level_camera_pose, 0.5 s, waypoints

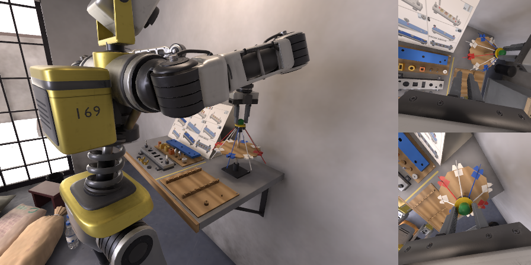R 185 214 798, 0 100 0, 97 0 25, 34. L -10 136 885, 39 92 -8, 57 -31 -76, 14. Base. Camera 454, 1 32 95, 100 -3 0
R546553449500600500597500525034 L497534471539592492557469424014 B500500500

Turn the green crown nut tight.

R546553449500600500516500599034
